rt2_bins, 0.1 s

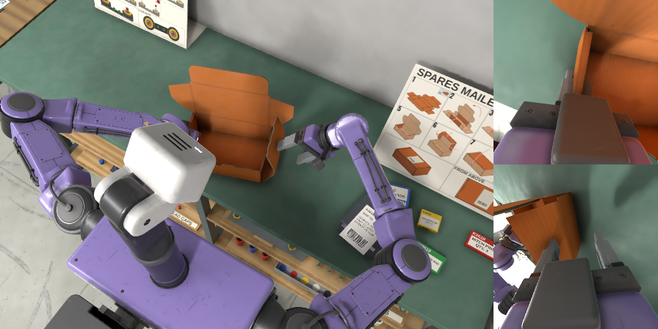R 531 3 83, -20 64 -74, 23 -71 -67, 68. L 447 299 23, 43 16 -89, 31 -95 -2, 13. Base. Camera -56 -247 1131, 41 28 -87, 52 -85 -3

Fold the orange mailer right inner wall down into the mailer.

0 125 136 130 128 128 128 60 128 128 128 128 128 128 239 128 128 128
